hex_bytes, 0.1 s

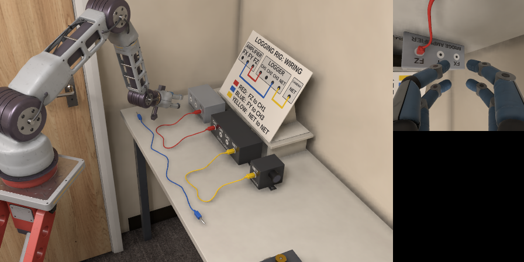R -95 993 1656, 45 49 74, -86 1 51, 25, tips 18 -21 147, 18 21 147, -18 20 147, -18 -20 146. Base. Camera 1098, 0 57 82, 100 0 0

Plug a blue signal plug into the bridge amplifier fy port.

8258DB7D070886C75ECC6800800800800800800800800800800800800800800800
